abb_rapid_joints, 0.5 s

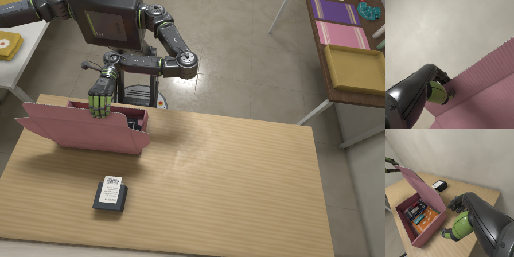R joints 87 62 -87 54 147 -79 -21, 523 -366 265, -32 69 -65, 91 42 -1, 55, tips 15 12 124, 21 82 125, 4 82 125, -12 83 122, -28 85 109. L joints 94 35 -92 124 5 -88 91, 552 73 358, 77 -1 -64, -64 2 -77, 2, tips 15 -36 124, 20 -54 125, 4 -51 126, -13 -52 122, -28 -60 110. Torso joints 435. Base. Camera 910 390 1082, -43 5 -90, -8 99 10
T_ROB_R: MoveAbsJ [87.2,62.3,-87.2,54.4,146.6,-79.3,-21.1], vmax, fine, tool0;
T_ROB_R: g_MoveTo 55.4;
T_ROB_R: Set_thumb [15.1,11.6,124.1];
T_ROB_R: Set_index [20.9,81.8,125.3];
T_ROB_R: Set_middle [3.8,82.2,125.0];
T_ROB_R: Set_ring [-12.3,82.8,121.6];
T_ROB_R: Set_little [-27.9,84.8,108.9];
T_ROB_L: MoveAbsJ [94.0,35.2,-92.2,124.4,5.4,-88.1,91.3], vmax, fine, tool0;
T_ROB_L: g_MoveTo 1.5;
T_ROB_L: Set_thumb [14.8,-36.2,124.4];
T_ROB_L: Set_index [20.4,-54.2,124.9];
T_ROB_L: Set_middle [4.2,-51.2,125.7];
T_ROB_L: Set_ring [-12.8,-52.3,122.1];
T_ROB_L: Set_little [-28.4,-59.7,110.2];
Set_torso [434.7];
Set_base [0.0,0.0,0.0];

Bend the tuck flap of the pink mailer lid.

T_ROB_R: MoveAbsJ [86.8,62.0,-87.2,53.9,146.8,-79.3,-21.5], vmax, fine, tool0;
T_ROB_R: g_MoveTo 55.6;
T_ROB_R: Set_thumb [15.1,11.4,124.1];
T_ROB_R: Set_index [20.9,82.0,125.3];
T_ROB_R: Set_middle [3.9,82.4,125.0];
T_ROB_R: Set_ring [-12.2,82.9,121.6];
T_ROB_R: Set_little [-27.9,84.9,108.8];
T_ROB_L: MoveAbsJ [90.8,34.6,-97.4,126.4,-8.0,-92.0,95.8], vmax, fine, tool0;
T_ROB_L: g_MoveTo 0.4;
T_ROB_L: Set_thumb [16.9,-48.8,120.5];
T_ROB_L: Set_index [20.4,-48.9,123.0];
T_ROB_L: Set_middle [3.9,-48.3,123.8];
T_ROB_L: Set_ring [-11.8,-46.8,119.4];
T_ROB_L: Set_little [-27.0,-55.1,109.1];
Set_torso [437.4];
Set_base [0.1,0.1,0.0];
